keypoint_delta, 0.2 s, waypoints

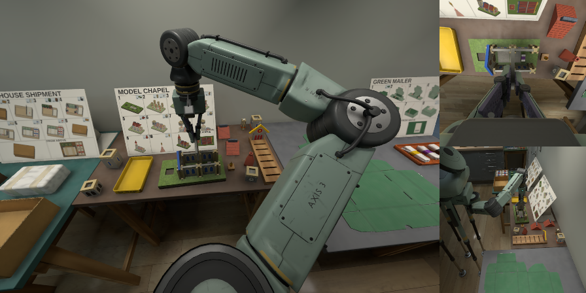R -83 306 389, 1 100 0, 99 -1 14, 6. Base. Head -5 43. Camera 1345, 0 68 73, 100 0 0

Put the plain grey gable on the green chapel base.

R501506500504500501492500499
